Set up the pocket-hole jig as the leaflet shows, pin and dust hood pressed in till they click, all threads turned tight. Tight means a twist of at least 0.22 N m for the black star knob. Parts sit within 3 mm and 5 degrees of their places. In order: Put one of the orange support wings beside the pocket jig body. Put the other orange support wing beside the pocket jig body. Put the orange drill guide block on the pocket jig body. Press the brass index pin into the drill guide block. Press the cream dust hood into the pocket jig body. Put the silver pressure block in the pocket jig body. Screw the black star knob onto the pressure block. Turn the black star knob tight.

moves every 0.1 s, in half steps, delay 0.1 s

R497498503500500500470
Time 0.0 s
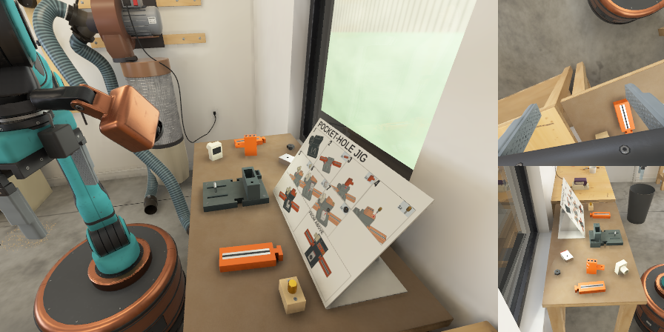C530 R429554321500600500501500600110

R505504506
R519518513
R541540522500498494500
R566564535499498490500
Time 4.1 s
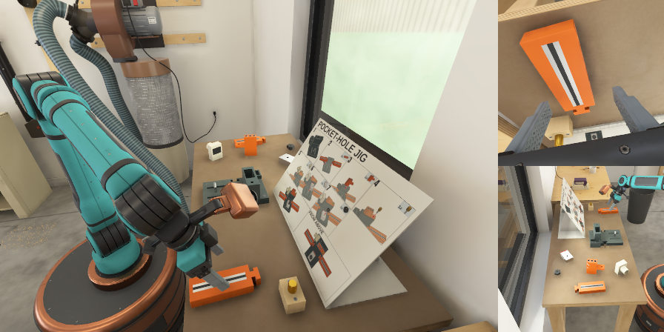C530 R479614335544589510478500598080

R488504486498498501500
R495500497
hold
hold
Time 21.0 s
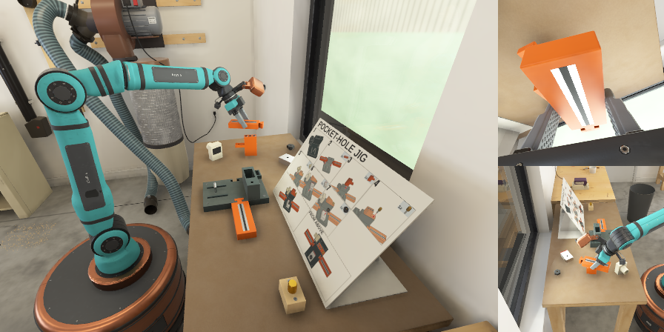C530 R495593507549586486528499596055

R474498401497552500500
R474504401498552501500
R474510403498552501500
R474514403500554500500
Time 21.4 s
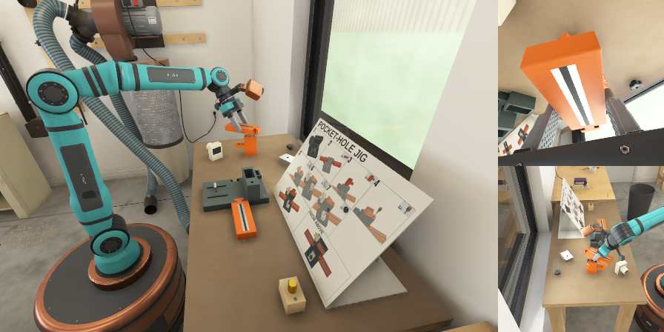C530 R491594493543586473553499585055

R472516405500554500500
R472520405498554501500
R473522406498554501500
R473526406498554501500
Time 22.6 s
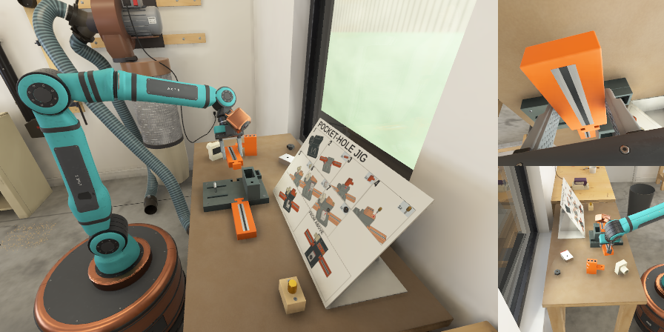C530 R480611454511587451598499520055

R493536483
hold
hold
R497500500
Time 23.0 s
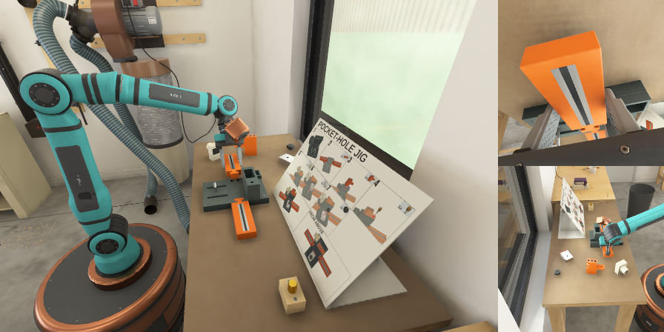C530 R479615452509586450599500517055

hold
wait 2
R499502498
R499506498502502499500
R499510498
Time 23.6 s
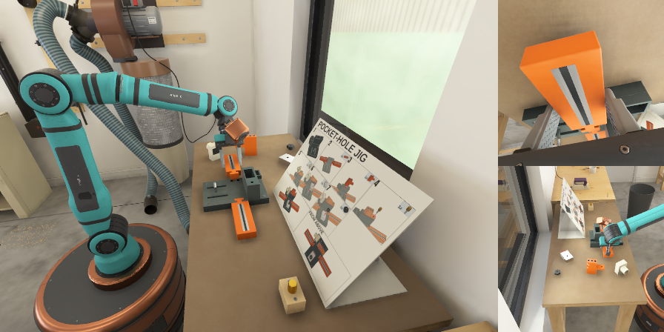C530 R479616452509586450599500517055

R500512500
R499512498
R499512498
hold
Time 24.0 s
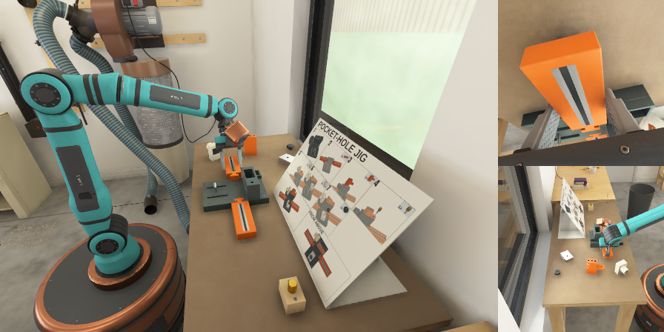C530 R480618452509586451599500516055

hold
hold
hold
R497506500
R497516500
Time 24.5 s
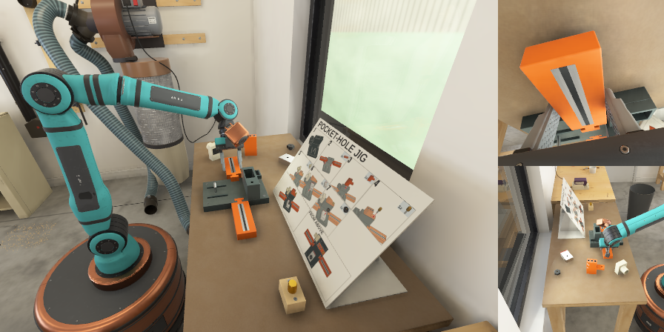C530 R480619452509586451599499516055

R497526500
R497528500
R497520500
hold
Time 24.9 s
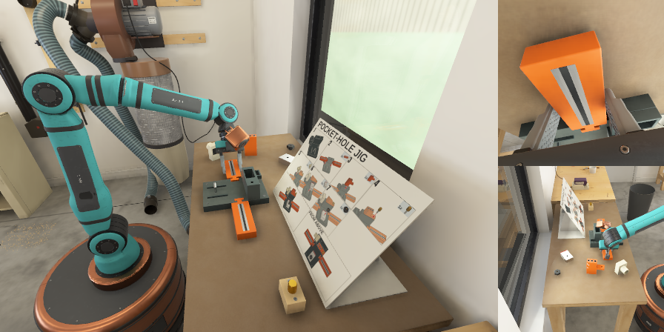C530 R479623452509586451599500517055

hold
hold
R499498498500500500515
hold
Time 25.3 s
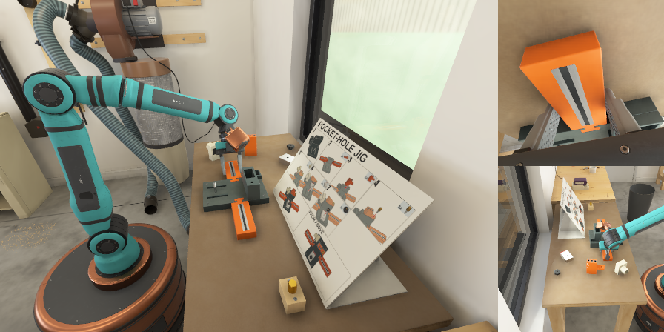C530 R479624452509586450599500517066

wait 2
R497496500
R497484508
R495466518500498500500
R495446531500490500500
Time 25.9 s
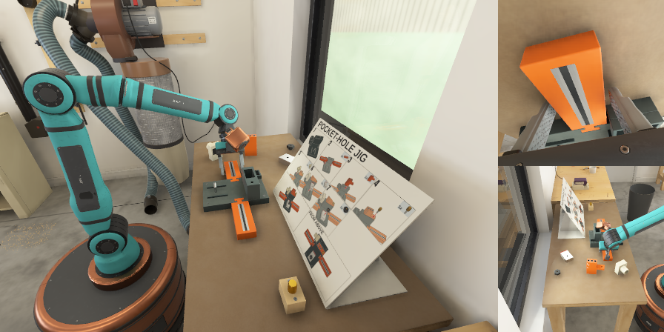C530 R479623453509586450599500517070

R496432541500478500500
R497430542500464500500
R500438543500454500500
R502446538500450500500
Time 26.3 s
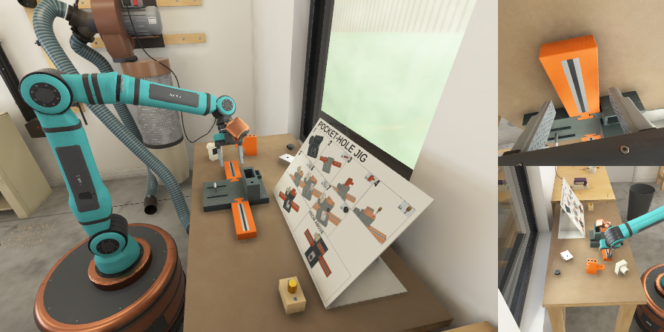C530 R479614458514586451596500528070

R505452539500448500500
R506452540500448500500
R509454543502448499500
R508458546502448499500
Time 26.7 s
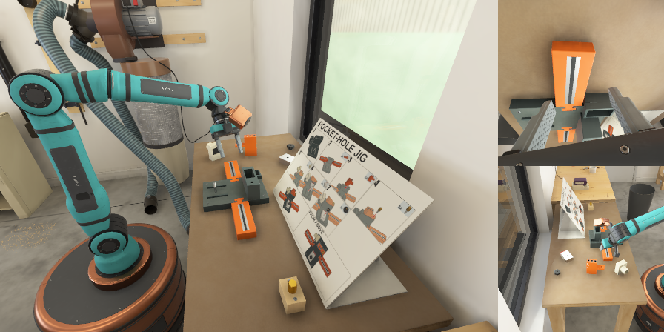C530 R480607464525586456586500550070

R510460547502446499500
R511462549502446499500
R514466552502446499500
R516470555502448499500
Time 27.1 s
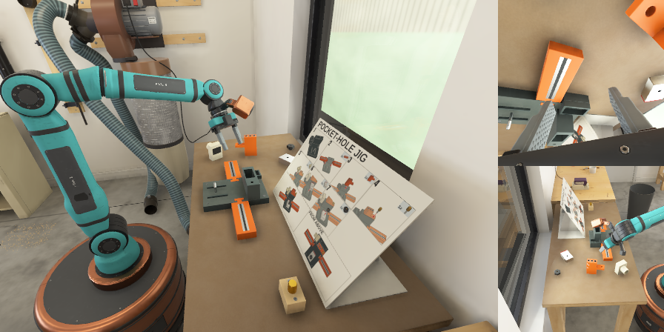C530 R482601472538586466566500575070

R518474556502448499500
R519480558500448500500
R519484558500448500500
R522486558502446499500
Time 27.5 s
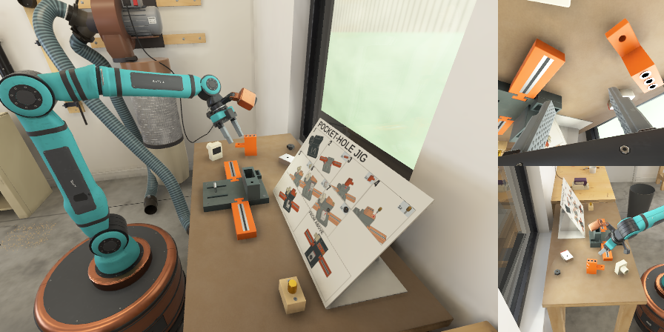C530 R485597481545586478543501590070

R523488560502446499500
R524490561502448499500
R524494561502452499500
R525500555502462499500
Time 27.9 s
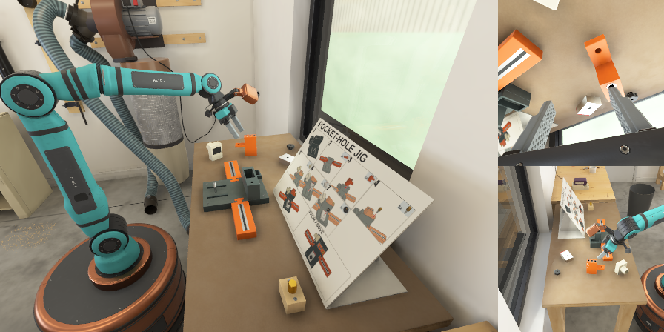C530 R488596490550586491517501599070

R525506547502474499500
R519506531
hold
hold
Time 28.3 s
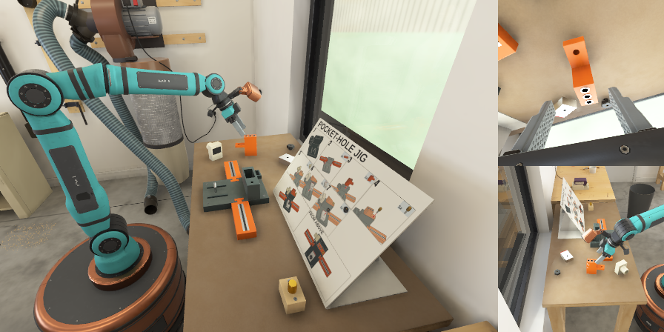C530 R492597497551586498502500600070

hold
hold
R506512498500498500484
R514526498
R526546499
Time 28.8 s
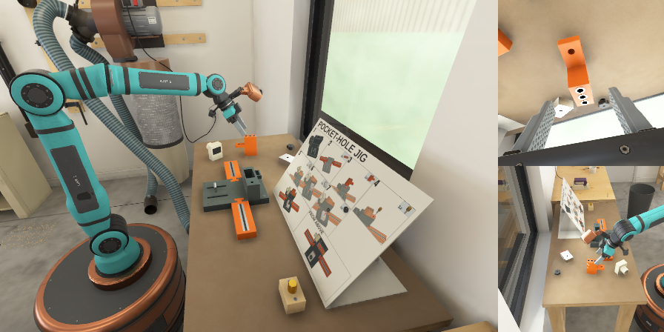C530 R493597498551586499502500600069

R534558499
R533556498
R527544497
R516526497
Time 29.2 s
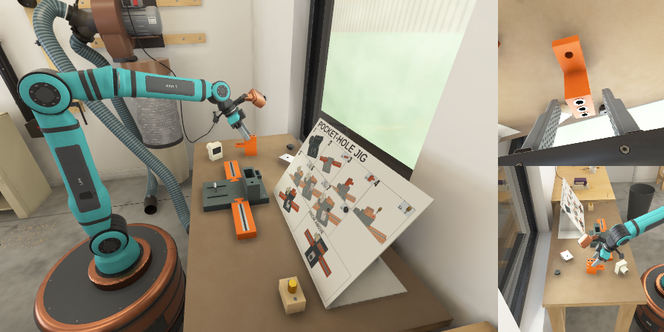C530 R498606498551586499501500600054

hold
hold
R499498498
hold
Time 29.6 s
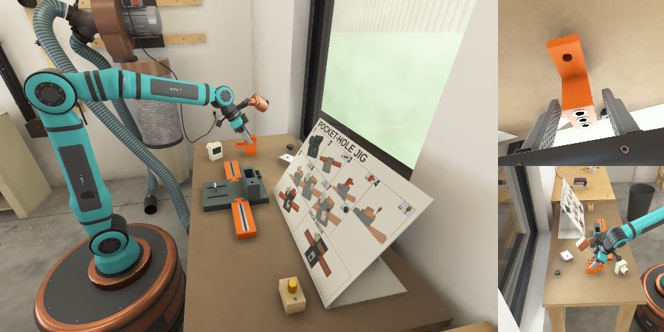C530 R500609498551586499501500600054

hold
R499498498500500500460
R497498500500500500460
R499498498500500500460
R497496500500500500469
hold
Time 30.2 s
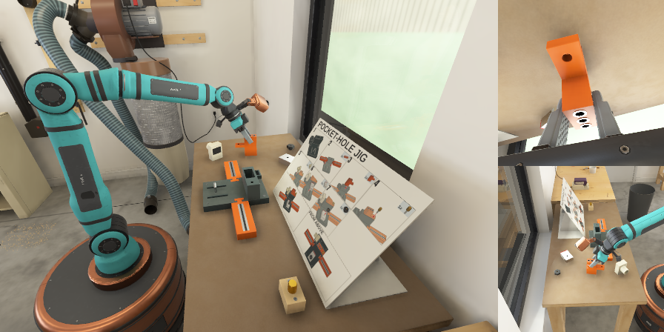C530 R500609498551586499501500600029

hold
R497488497
R497474497
R497458497
R499448498
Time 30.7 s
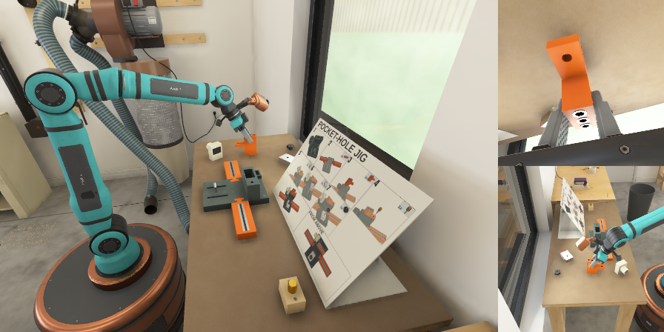C530 R500607498551586499501500600029

R499452498
hold
hold
hold
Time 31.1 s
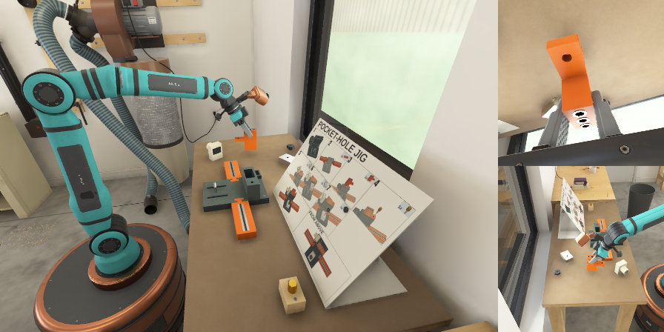C530 R500601498551586499501500600029

hold
R496482490
R497468479502496499500
R497456457502484499500
R498454440502470499500
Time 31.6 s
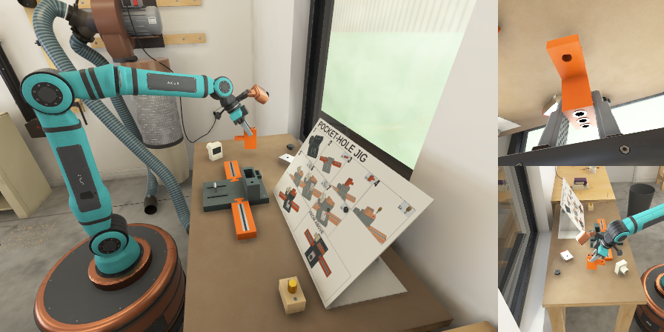C530 R499598496551586500499500600029

R499458432500458500500
R497464430500454500500
R497470433500450500500
R497474433502450499500
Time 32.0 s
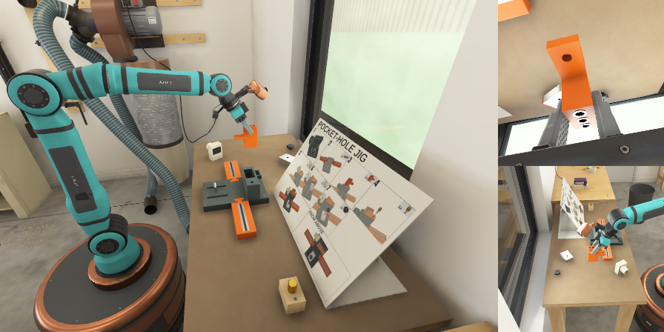C530 R499593487550586510480500598029

R497476433502450499500
R497476433502450499500
R497480433500448500500
R496480432500448500500
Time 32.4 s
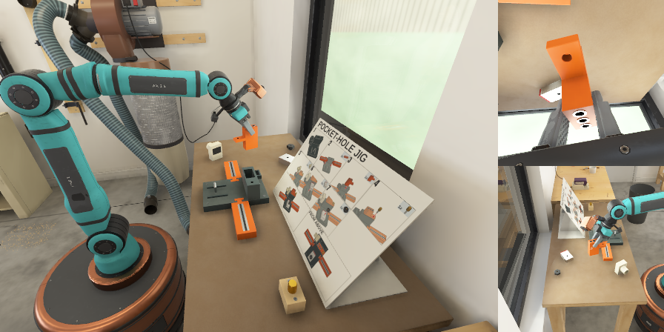C530 R499590475544586525452500587029

R496482432500448500500
R494482433500448500500
R494482433500448500500
R493482432499448498500
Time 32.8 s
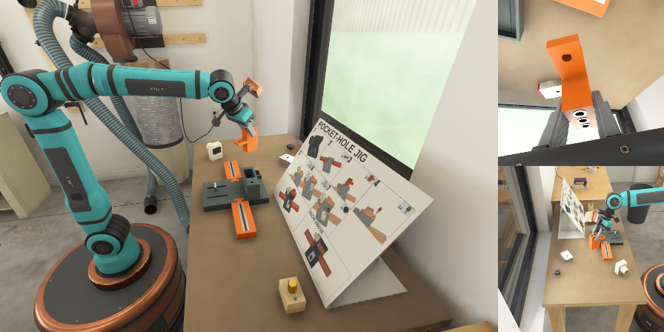C530 R499587465536586536429500571029

R495480430500450500500
R492480430500450500500
R493482432500450500500
R493484432500448500500
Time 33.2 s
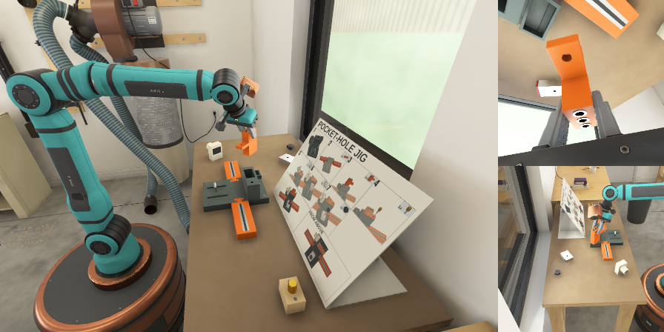C530 R498585455526586545413500550029

R493484429498448501500
R493484429498448501500
R492486427498448501500
R492488427498448501500
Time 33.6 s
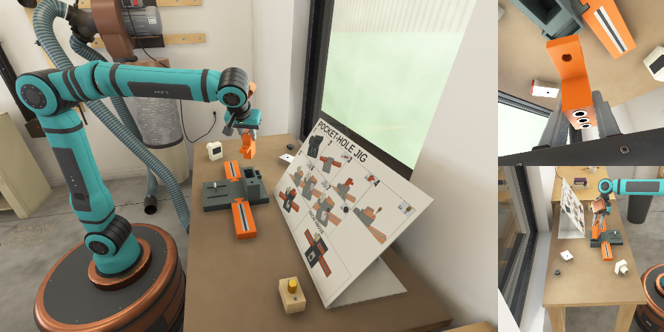C530 R497583444513586550403501524029

R492490427498450501500
R493494426498450501500
R492500422498452501500
R494508420498458501500
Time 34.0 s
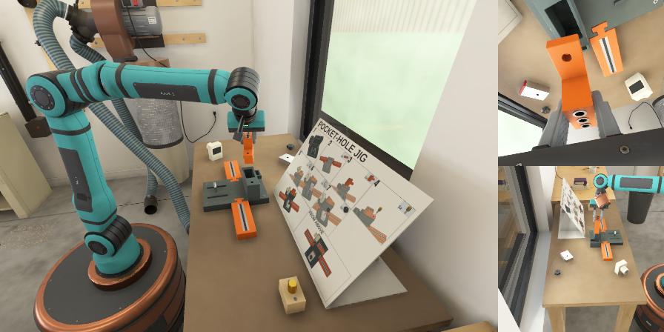C530 R496582433499586551400501497029

R496516432498470501500
R496524450498482501500
R497520473
hold
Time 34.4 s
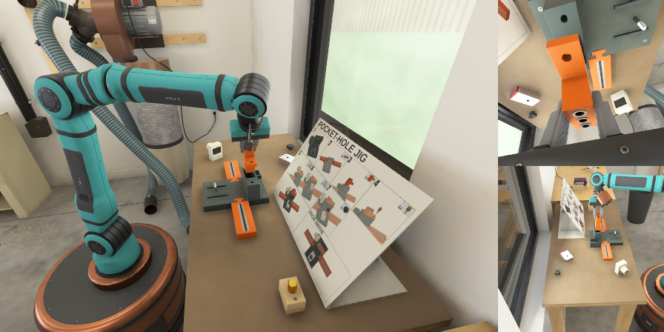C530 R496585423492586550401500484029

R497504497
hold
hold
hold
hold
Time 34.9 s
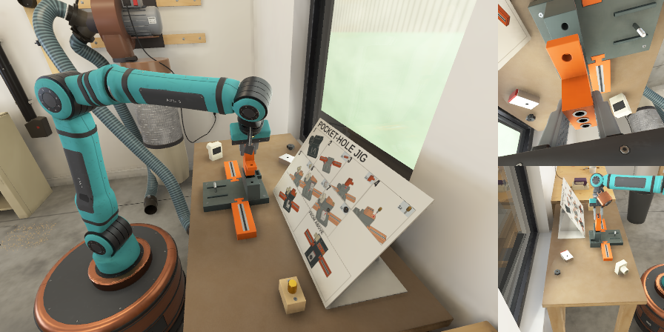C530 R496586423492586550401500484029

hold
hold
R498498504
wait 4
R498500501
R498506501502500499500
R498510501
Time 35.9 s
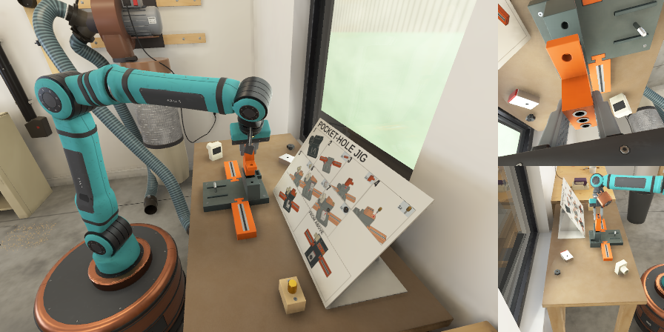C530 R496586423492586550401500484029

R497512500
R497512500
R497510500
R498508501
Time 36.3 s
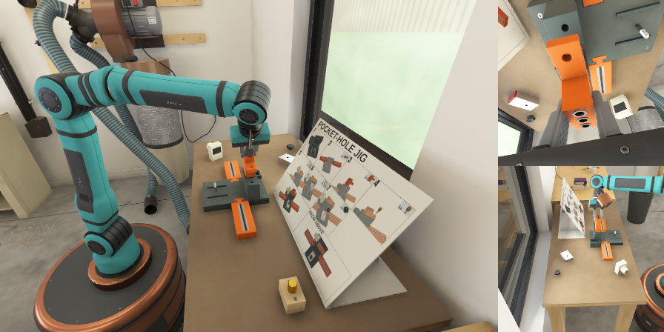C530 R496588423492586550401501484029

hold
R498500501
hold
hold
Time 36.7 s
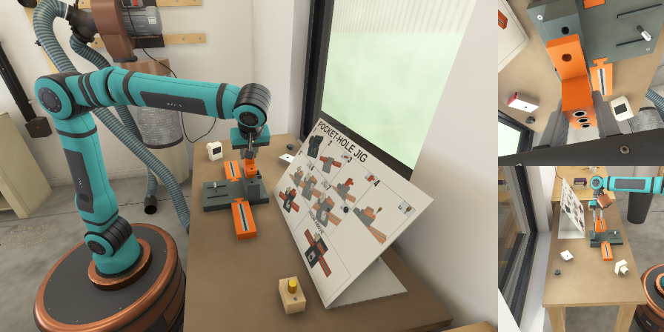C530 R496589423492586550401501484029

R498504501
R498514501
R498524501
R498530501
R498532501
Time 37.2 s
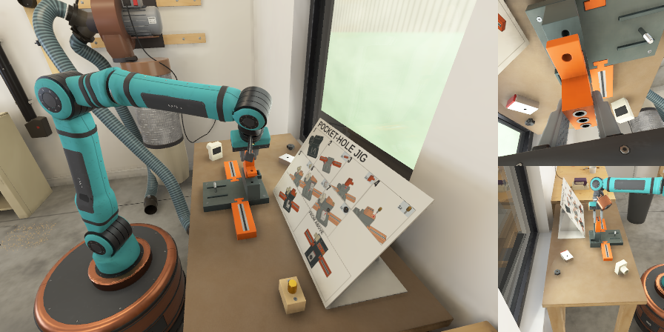C530 R496592423492586550401501483029

R497532500
R498532501
R498528501
R498518501
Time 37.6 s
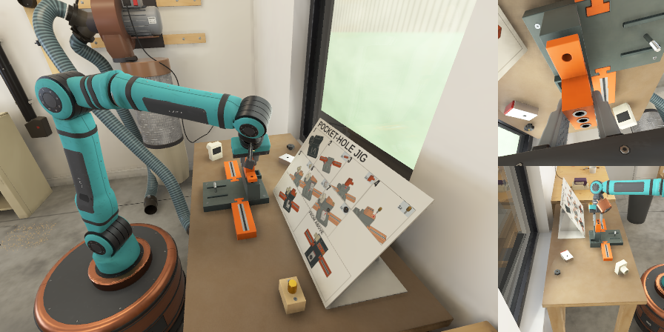C530 R496597423492586550401501484029

hold
hold
hold
R498500501500500500515
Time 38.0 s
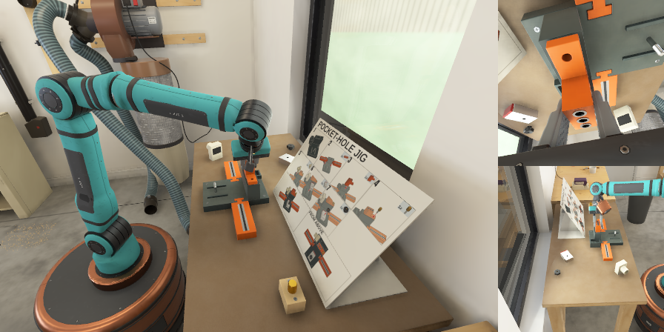C530 R496599423492586550401501484029

hold
hold
hold
R497494500
R498482491
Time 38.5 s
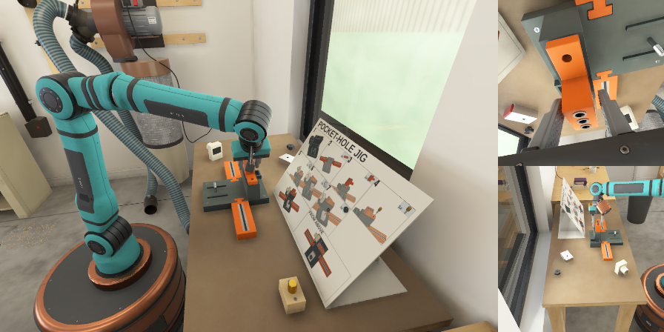C530 R496599423492586550401500484044

R501466480
R504454459500502500500
R508450440500506500500
R511462418500520500500
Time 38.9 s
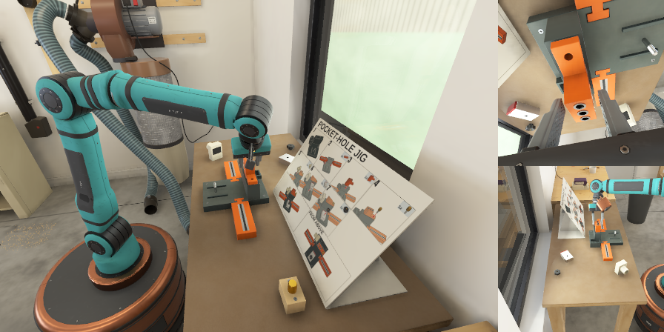C530 R497594419492586550401500484044

R513478409500532500500
R514492407500544500500
R514500413500550500500
R515504417500552500500
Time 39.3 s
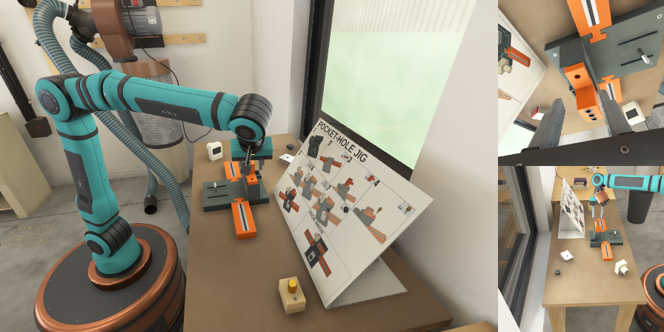C530 R499591406500586551400500500044

R512506420500552500500
R513508421500552500500
R513508421499554498500
R513508421499554498500
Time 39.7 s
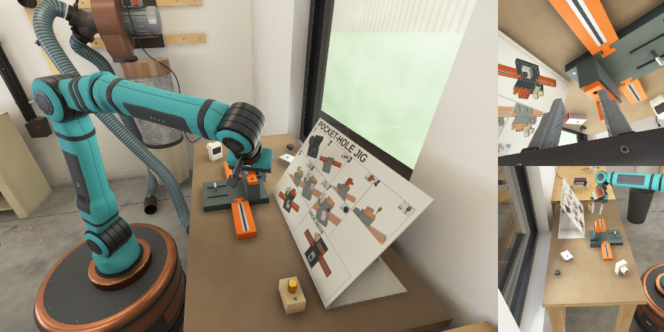C530 R502593392515586549405499531044

R512508420499552498500
R514510419500552497500
R514510419500552497500
R512512417499554498500
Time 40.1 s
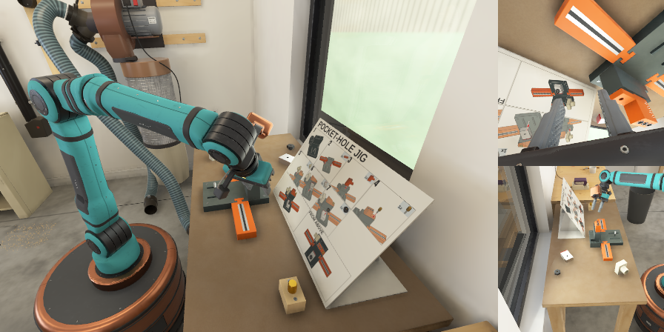C530 R504595380529585543417500556044

R511510418499554498500
R511510418499552498500
R511510418499552498500
R512510417499552498500
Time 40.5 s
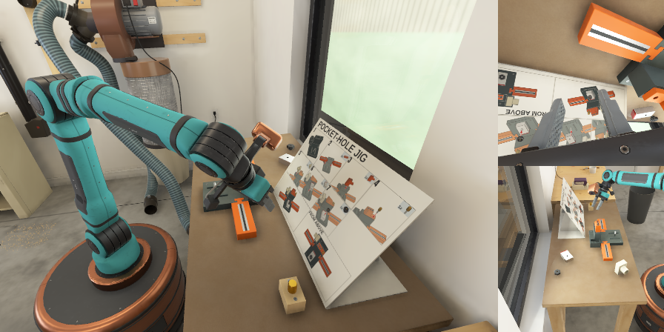C530 R506596369539585535433500574044

R512512417499552498500
R512512417499552498500
R510512417499554498500
R510510417499554498500
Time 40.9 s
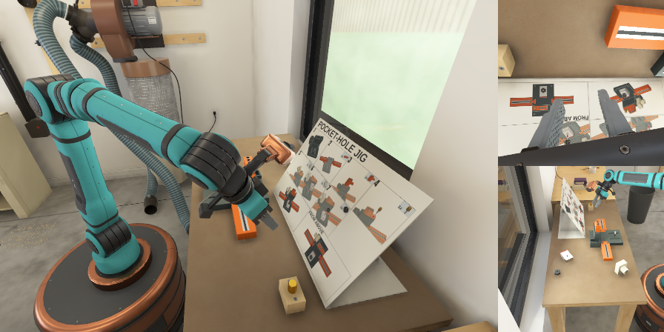C530 R508599356547585523456500590044

R510510417499554498500
R510510417499552498500
R510512414499552498500
R511516410499550498500
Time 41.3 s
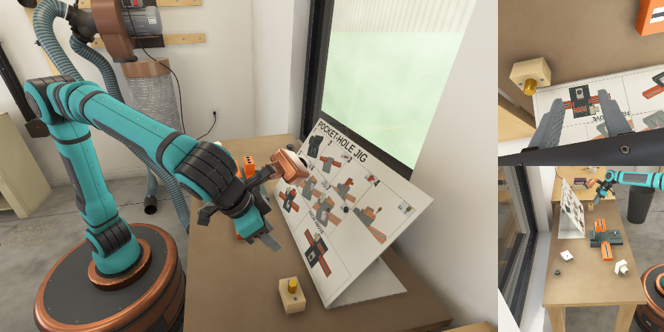C530 R510601341552585508486499599044

R513520409499548498500
R515522417497536500500
R516522433497524500500
R511516458
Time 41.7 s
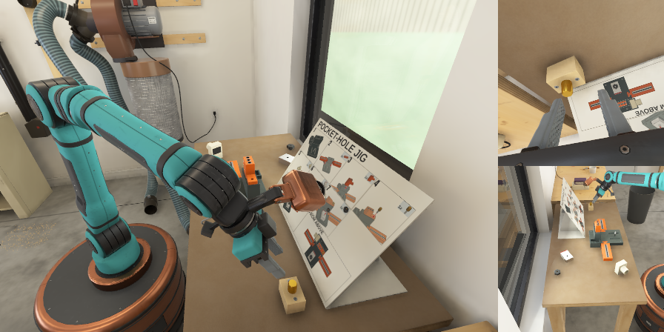C530 R512604329553585497506499600044

R506510479
hold
hold
R498498501500500500500
hold
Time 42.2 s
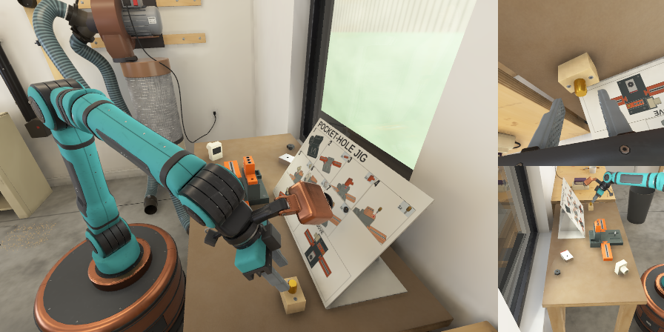C530 R513606325553585495510500600044

hold
R504506502
R511516501
R521532500
R526544499
R526542499
